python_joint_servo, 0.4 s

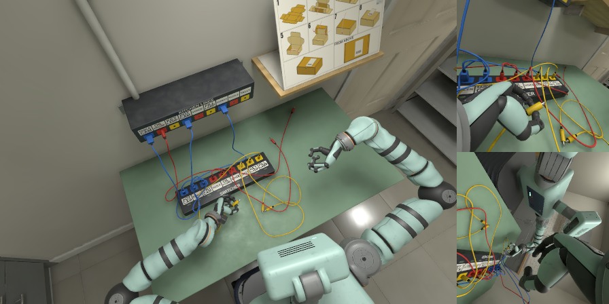R joints 115 109 -77 106 -34 88 15, 464 -250 1077, 55 67 -50, -77 64 0, 13, tips 14 21 90, 15 57 92, 5 37 62. L joints 91 75 -67 135 -130 40 -71, 471 19 912, -20 -84 -51, -97 10 22, 2, tips 15 -28 89, 15 -47 91, 5 -38 52. Torso joints 104. Base. Camera 256 128 1806, 43 -17 -88, -43 -90 -3
right.servo_j([2.003, 1.903, -1.349, 1.858, -0.593, 1.534, 0.257])
right.gripper.move(0.013)
right.move_thumb(0.014, 0.021, 0.090)
right.move_index(0.015, 0.057, 0.092)
right.move_middle(0.005, 0.037, 0.062)
left.servo_j([1.592, 1.311, -1.164, 2.350, -2.269, 0.706, -1.236])
left.gripper.move(0.002)
left.move_thumb(0.015, -0.028, 0.089)
left.move_index(0.015, -0.047, 0.091)
left.move_middle(0.005, -0.038, 0.052)
torso.move(0.104)
base.move(0.000, 0.000, 0.000)

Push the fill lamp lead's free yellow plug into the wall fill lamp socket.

right.servo_j([2.003, 1.881, -1.345, 1.854, -0.591, 1.513, 0.274])
right.move_thumb(0.015, 0.022, 0.090)
right.move_index(0.015, 0.058, 0.092)
left.servo_j([1.745, 1.265, -1.032, 2.187, -2.002, 0.902, -0.898])
left.gripper.move(0.000)
left.move_thumb(0.017, -0.044, 0.081)
left.move_index(0.019, -0.033, 0.081)
